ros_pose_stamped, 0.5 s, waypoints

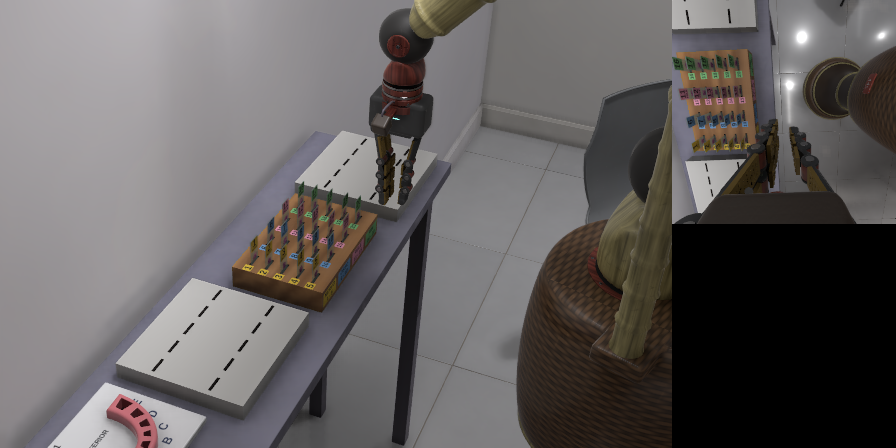R 429 139 213, 0 -1 -100, -95 -31 0, 16. Base. Camera -365 1246 1083, 52 -63 -57, -76 -65 3
pose: {position: {x: 0.4290, y: 0.1393, z: 0.2129}, orientation: {x: 0.808, y: -0.589, z: 0.004, w: 0.003}}
gripper: {position: 0.0160}
base: {forward: 0.0000, left: 0.0000, turn_left: 0.000}

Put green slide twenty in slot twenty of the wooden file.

pose: {position: {x: 0.4287, y: 0.1394, z: 0.2185}, orientation: {x: 0.807, y: -0.591, z: 0.001, w: 0.005}}
gripper: {position: 0.0560}
base: {forward: 0.0007, left: -0.0002, turn_left: 0.000}
